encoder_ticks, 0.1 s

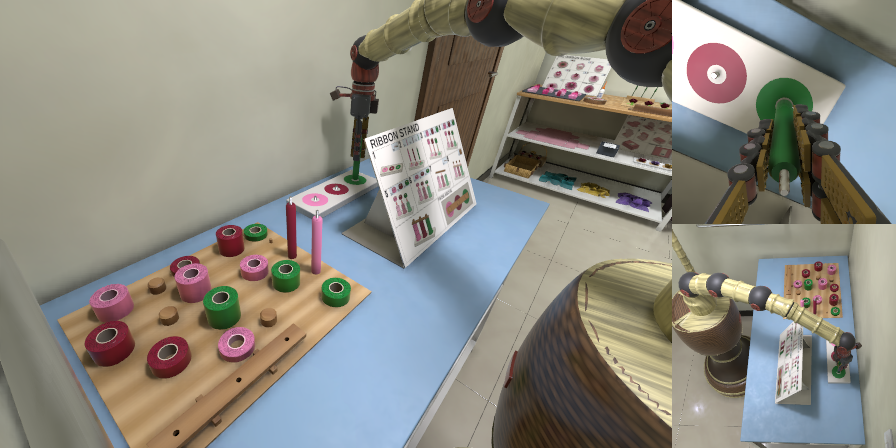R joints 30 65 10 35 0 69 127, 754 -421 897, 0 0 -100, 38 -93 0, 19. Torso joints 244. Base. Camera 288 416 1262, 44 -70 -55, -83 -56 5
2393,2790,2162,2448,2050,2838,3497,19,244,0,0,2048

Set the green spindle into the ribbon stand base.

2393,2796,2157,2445,2052,2841,3849,30,244,0,0,2048
